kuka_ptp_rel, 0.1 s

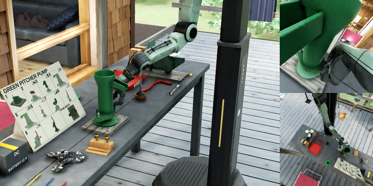R joints -70 9 73 -33 -58 80, 343 489 857, -3 23 -97, 99 10 0, 10, tips 22 35 129, 23 77 130, 8 52 89, -13 49 80. Torso joints 843. Base. Camera -607 2273 1761, 38 -84 -38, -91 -41 1

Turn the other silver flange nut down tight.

PTP_REL {A1 0.01, A2 -0.07, A3 0.09, A4 0.06, A5 0.16, A6 -0.22}
GRIP(10.3)
